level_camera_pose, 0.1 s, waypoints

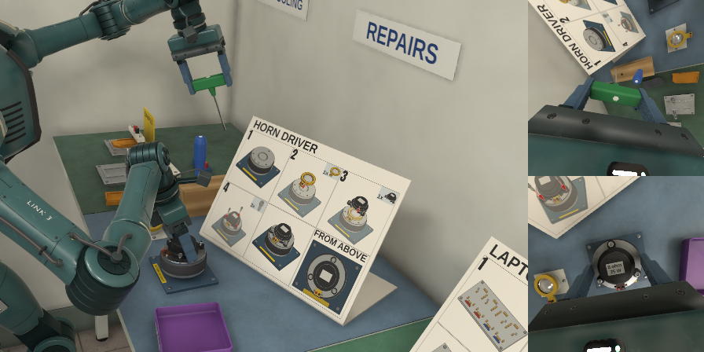R -108 638 1014, 32 94 14, 44 -1 -90, 82. L -87 370 1254, 35 94 3, -93 34 14, 75. Base. Camera 707, 4 42 91, 100 -9 0
R473660504532594514544499410082 L478593564535594503407534514075 B500500500

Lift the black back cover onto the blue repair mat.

R473659504532594514544499410033 L478592564535594503407534514066 B500499500
